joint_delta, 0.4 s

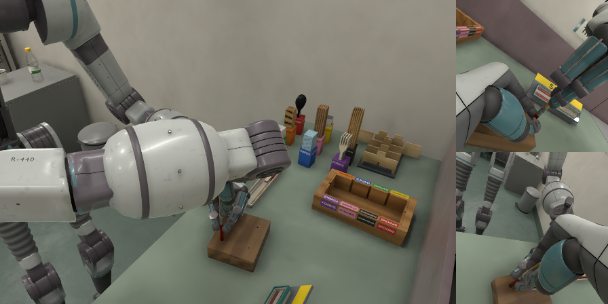R joints 90 -1 -90 66 113 -88 -97, 581 238 151, 0 -1 -100, -95 31 -1, 0, tips 21 45 153, 25 68 155, 9 54 89. L joints -4 23 5 116 57 -27 43, 579 244 83, 47 -81 -35, -87 -50 0, 0, tips 22 -46 153, 25 -69 155, 9 -56 78. Torso joints 533. Camera 976 -158 706, -56 59 -58, 73 68 0

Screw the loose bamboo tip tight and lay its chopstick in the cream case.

R500619487676421794940500t502509497i502490496m500500495 L499500500500501500500500t502489496i502512496m500500500
